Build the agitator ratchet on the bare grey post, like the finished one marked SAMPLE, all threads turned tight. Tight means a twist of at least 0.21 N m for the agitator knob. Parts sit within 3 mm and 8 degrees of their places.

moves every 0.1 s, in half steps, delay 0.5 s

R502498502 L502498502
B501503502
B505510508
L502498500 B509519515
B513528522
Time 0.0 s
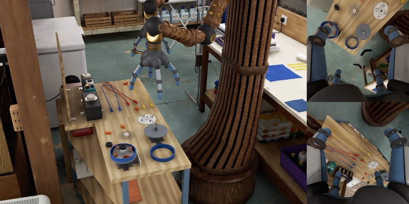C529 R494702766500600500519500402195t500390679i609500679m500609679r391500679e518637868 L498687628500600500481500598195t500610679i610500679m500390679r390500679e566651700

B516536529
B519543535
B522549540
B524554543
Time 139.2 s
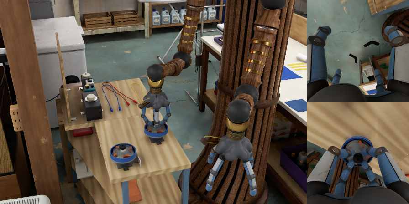C529 R500747640500600501486499599038t500472678i529500678m500529678r472500678e540700733 L569727515500600500443500582195t500610679i610500679m500390679r390500679e601691607

R500500504500402498500
R500498502500400498500e463490507
R500498502500400500500
R500498504500400500500e455488510
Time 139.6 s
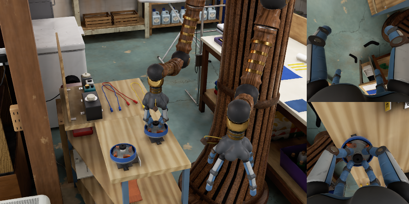C529 R500747640500600500424500565042t500469678i531500679m500531679r469500679e537699735 L569727515500600500443500582195t500610679i610500679m500390679r390500679e602691607

R502498504500398498500
R500498504500396498500e439480513
R500498502500396498500
R500498502500396500500e425468514
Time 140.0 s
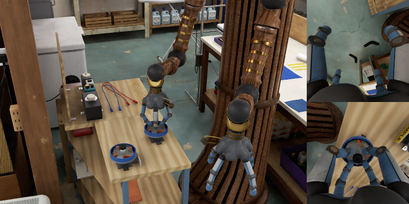C529 R500747640500600500400500494042t500469678i531500679m500531679r469500679e532698737 L569727515500600500443500582195t500610679i610500679m500390679r390500679e602691607

R500498504500394498500
R500498504500394498500
R500498502500396498500e419454505
R502498502500396498500
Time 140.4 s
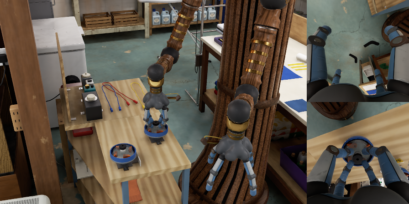C529 R500747640500600500435500424042t500469678i531500679m500531679r469500679e522696740 L569727515500600500443500582195t500610679i610500679m500390679r390500679e602691607

R500498502500394498500
R500498502498394498500
R500496502498396498500
R502496502500396498500
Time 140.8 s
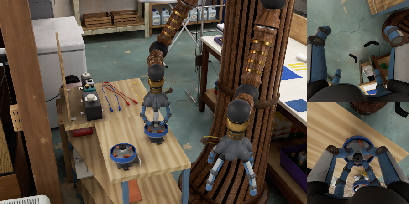C529 R500747640499600501511501401042t500469678i531500679m500531679r469500679e506688743 L569727515500600500443500582195t500610679i610500679m500390679r390500679e602691607

R502498502500394498500
R500498500500394498500
R500496500500396498500
R500496502500400498500t500502500i496500500m500496500r503500500
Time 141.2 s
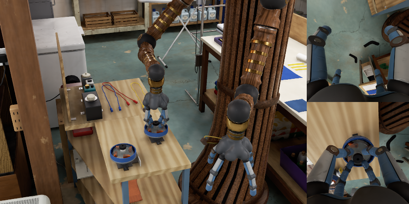C529 R500747640499600500581501441042t500469678i531500679m500531679r469500679e489676744 L569727515500600500443500582195t500610679i610500679m500390679r390500679e602691607

R500498502500412498500t500504500i494500500m500495500r505500500e462442477
R502498502498430498500m500495500
R502498502498460498500t500504501i494500500m500494500r505500500
R502498502500484500500t500504501i494500500m500494500r505500500
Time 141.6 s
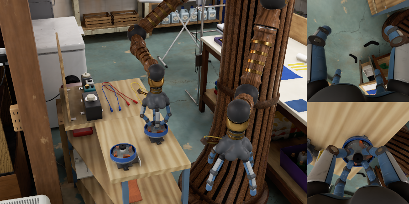C529 R500747640499600500600501509042t500469678i531500679m500531679r469500679e476663740 L569727515500600500443500582195t500610679i610500679m500390679r390500679e602691607

R500498504500494500500t500505500i499500499m500494499r505500500
R500498502500496500500t500506500m500500499r505500500
Rt500502499i495500498m500496498r502500499
Rt500510494i481500491m501482491r515500492
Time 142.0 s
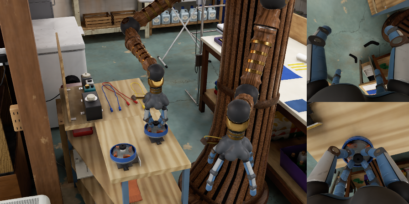C529 R500747640500600500570500572034t500473678i526500679m500526679r473500679e467650735 L569727515500600500443500582195t500610679i610500679m500390679r390500679e602691608

Rt500516490i472500485m501471484r524500485
Rt500517490i473500485r524500485
R500498502498508500500i473501485r524500485
R500498502498538500500m501472484
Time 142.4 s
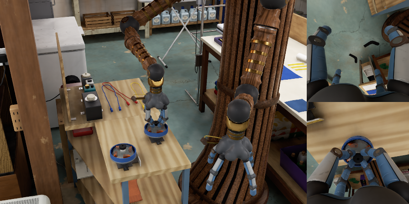C529 R500747640500600501565500576028t500477680i525500679m500525680r477500680e466649734 L569727515500600500443500582195t500610679i610500679m500390679r390500679e602691608

R502498502500572500500t500517490i472501484m501472483r525500485
R502498502500592500500t500518489i471501482m501470481r527500483
R502498502500602500500t500521488i467501480m501467479r530501481
R502498502500606502500t500522487i465501478m501465477r532501479
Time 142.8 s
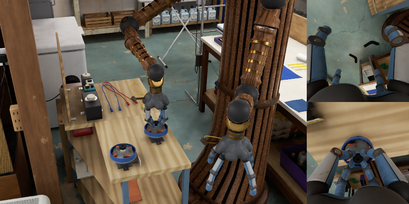C529 R500747640500600501566500575025t500478678i523500679m500523679r478500678e466649734 L569727515500600500443500582195t500610679i610500679m500390679r390500679e602691607

R502498502500606502500
R502498500500606502500
R502498500500606502500m502465477
R502498500500606502500
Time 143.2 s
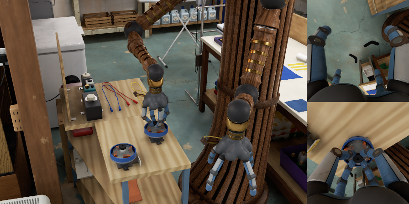C529 R500747640501600501596499527025t500478678i522500679m499523679r478500678e471657738 L569727515500600500443500582195t500610679i610500679m500390679r390500679e602691608

R502498500500606502500
R502498500500604502500e568550500
R502498500500602502500
R502498502500594502500
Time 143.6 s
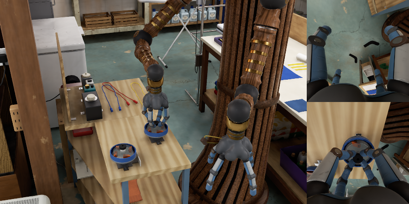C529 R500747640500600501585500447024t500478678i522500679m499522679r478500678e484671743 L569727515500600500443500582195t500610679i610500679m500390679r390500679e602691607

R502498502500584502500
R502498502500566502500e541520489
R502498500500552502500
R502498500500546502500
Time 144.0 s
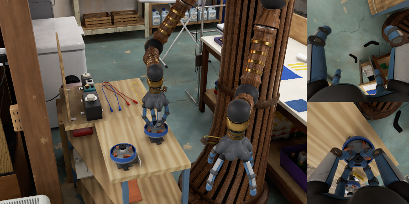C529 R500747640501600501520500402024t500478678i522500679m499522679r478499678e499684744 L569727515500600500443500582195t500610679i610500679m500390679r390500679e602691607

R502498502500544502500
R502498502500546502500
R502498500500546502500
R502498500500546502500
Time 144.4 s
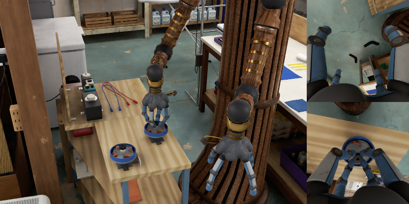C529 R500747640501600500462501408024t500478678i522499679m499522679r478500678e513692742 L569727515500600500443500582195t500610679i610500679m500390679r390500679e602691607

R502498502500546500500e515506491
R502498502500546500500
R502498500500546502500t500523486i466504478m500466478r532499478
R502498500500546502500
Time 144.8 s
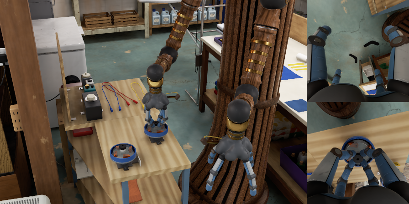C529 R500747640501600500432501427024t500478678i522499679m500522679r478500678e520695741 L569727515500600500443500582195t500610679i610500679m500390679r390500679e602691607

R502498500500546502500
R500498500500546500500
R500498500500544500500i465506477m497466477r532497478
R500498500500534502500i466508477m495465477r532495478
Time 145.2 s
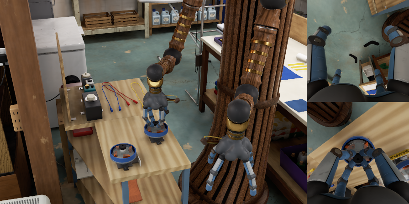C529 R500747640501600500411501455025t500478678i522498679m501522679r478501678e526697739 L569727515500600500443500582195t500610679i610500679m500390679r390500679e602691607

R500498502500522502500i467511478r533492478
R500498502500516500500i467513478m493466477r533491478e492496499
R500498502500516500500
R500498502500516500500i467515479m492465478r533490478
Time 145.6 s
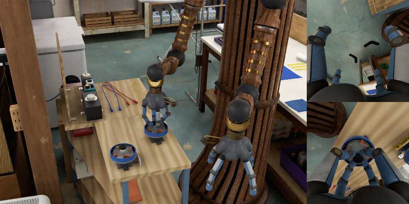C529 R500747640501600500401501489025t500478678i522496679m504522679r478504678e531698737 L569727515500600500443500582195t500610679i610500679m500390679r390500679e602691607

R500498502500520500500i467516478m491465477r533489477
R500498502500532500500
R500498502500540502500i468517478m489465477r533487477
R500498504500532502500i468518478
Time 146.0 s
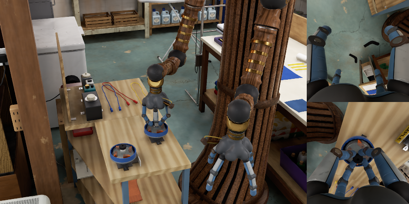C529 R500747640500600501400500505024t500479678i521494678m504522679r478505678e532698736 L569727515500600500443500582195t500610679i610500679m500390679r390500679e602691607

R502498504498522500500i468512478m489466477r533486477
R500498504498518500500
R502498504500518500500i468508479m489466477
R502498502500518500500
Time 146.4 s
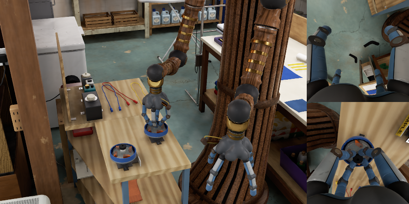C529 R500747640500600501403500525024t500479678i521497679m504522679r478505678e533699736 L569727515500600500443500582195t500610679i610500679m500390679r390500679e602691607

R502498502500516500500
R502498504500496500500t501522486i468507479m488466477r534491477
hold
hold
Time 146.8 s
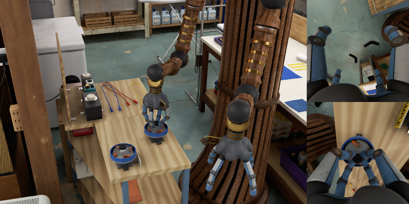C529 R500747640500600500408500540024t500478678i521503679m503522679r477501678e536699736 L569727515500600500443500582195t500610679i610500679m500390679r390500679e602691607

hold
Ri468505479
Rt500514493i480503489m496478488r522496488
Rt500502499i496501499m499496499r504499499
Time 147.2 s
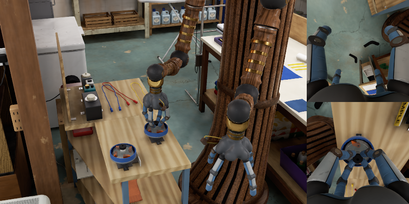C529 R500747640500600500409500541024t500478678i521503679m500522679r477500678e536699735 L569727515500600500443500582195t500610679i610500679m500390679r390500679e602691607

Rt500499500i501500500m500501500r499500500
Rt500499500m500501500r499499500
Rt500499499i501501499m499501499r498499499
Rt500498499i501501499m499502499r498499499
R500500502t500492499i508500499m499508499r492500499
Rt500493500i510499499m499508499r493500500
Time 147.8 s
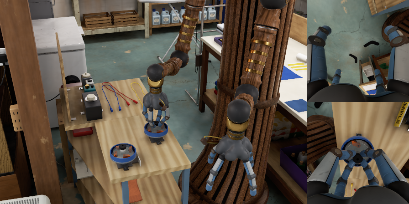C529 R500747640500600500409500541026t500477679i522502680m500523680r476500679e536699735 L569727515500600500443500582195t500610679i610500679m500390679r390500679e602691608

Rt500495501i508498500m500506500r495500501
Ri503498501m500502501
R500494504
R500482504
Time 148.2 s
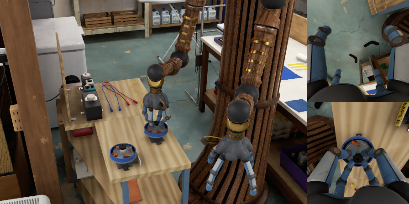C529 R500747640500600500409500542031t500475678i525502679m500526679r474500678e536699735 L569727515500600500443500582195t500610679i610500679m500390679r390500679e602691607

R502464504i499500500m501499500
R502446504500498500500
R502440504t500496500i504500500m500504500r496500500
R503454506t500490500i509500500m500510500r490500500e474492496
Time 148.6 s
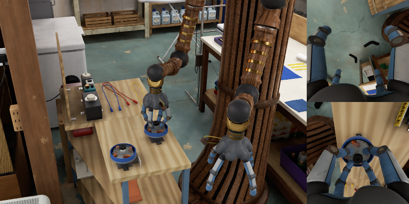C529 R500747640500600500409500542045t500468679i533500679m499533679r468500679e536699735 L569727515500600500443500582195t500610679i610500679m500390679r390500679e602691607

R506464502500500500500t500485500i515500500m500515500r485500500e453486504
R505470506t500486500i514500500m500514500r486500500e418476519
R503476512e416472525
R505472516e424472522
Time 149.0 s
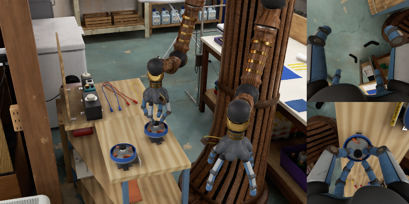C529 R500738640500600500409500541044t500468679i532500679m500532679r468500679e534698735 L569727515500600500443500582195t500610679i610500679m500390679r390500679e602691607

R516456523e409460527
R525444534e397448532
R527442540e405446530
R527446538e420450521
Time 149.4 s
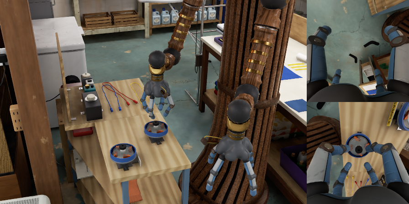C529 R501730640499600500409499541074t500452679i547500679m500547679r453500679e524696736 L569727515500600500443500582195t500610679i610500679m500390679r390500679e602691607

R522458530e441460513
R514474521e463474507
R509486513e482486501
hold
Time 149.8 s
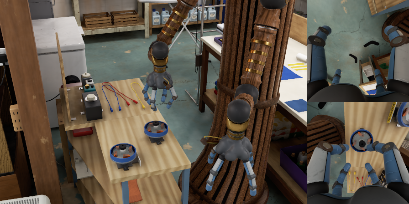C529 R505720646498600499409499541079t500450679i549500679m500549679r451500679e505688743 L569727515500600500443500582195t500610679i610500679m500390679r390500679e602691607

hold
hold
hold
hold
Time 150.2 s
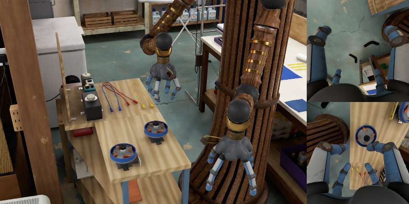C529 R509713652499600499409499541079t500450679i549500679m500549679r451500679e493679748 L569727515500600500443500582195t500610679i610500679m500390679r390500679e602691607

hold
hold
hold
hold
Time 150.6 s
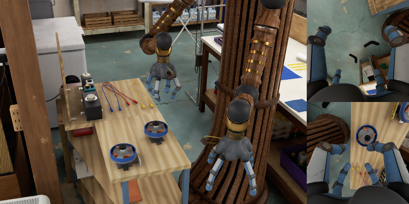C529 R509712652500600500409500541079t500450679i549500679m500549679r451500679e492679748 L569727515500600500443500582195t500610679i610500679m500390679r390500679e602691607

hold
hold
hold
hold
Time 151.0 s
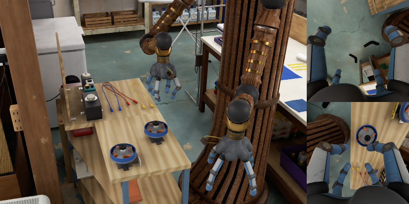C529 R509712652500600500409500541079t500450679i549500679m500549679r451500679e492679748 L569727515500600500443500582195t500610679i610500679m500390679r390500679e602691607

hold
hold
hold
hold
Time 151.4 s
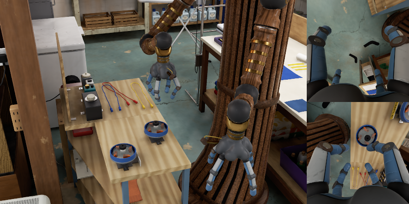C529 R509712652500600500409500541079t500450679i549500679m500549679r451500679e492679748 L569727515500600500443500582195t500610679i610500679m500390679r390500679e602691607

done
